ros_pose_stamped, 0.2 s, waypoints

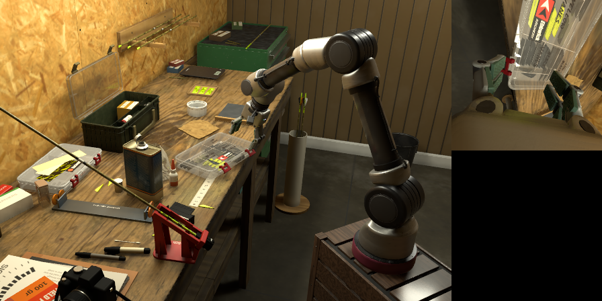R 392 -683 87, 16 -34 -93, 40 -83 37, 84. Camera 1215 691 852, -43 -78 -46, -88 47 2
pose: {position: {x: 0.3916, y: -0.6830, z: 0.0868}, orientation: {x: 0.957, y: 0.220, z: 0.043, w: 0.185}}
gripper: {position: 0.0842}

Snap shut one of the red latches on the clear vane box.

pose: {position: {x: 0.3914, y: -0.6837, z: 0.0682}, orientation: {x: 0.956, y: 0.220, z: 0.043, w: 0.189}}
